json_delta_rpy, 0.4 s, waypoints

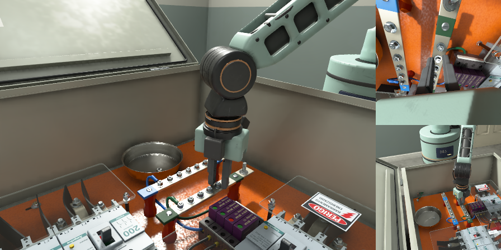R 718 -59 692, -1 0 -100, -38 93 1, 15. Camera 1042 218 1005, -61 -69 -39, -76 65 2

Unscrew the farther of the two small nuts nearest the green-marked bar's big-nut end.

{"arm": {"position": {"x": 0.2, "y": 0.0, "z": -0.3}, "rotation": {"roll": -0.1, "pitch": 0.0, "yaw": 25.7}, "grip": 0.09}}
